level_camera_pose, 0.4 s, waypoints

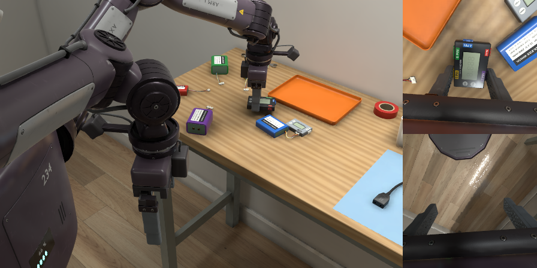R -71 490 476, 0 100 0, 11 0 99, 110. L 141 635 1017, 1 100 0, -17 0 -98, 53. Camera 668, -1 59 81, 100 2 0
R482622369500600500511500599110 L535659504501600500483500402053

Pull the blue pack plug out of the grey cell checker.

L529654480500600499540500408037
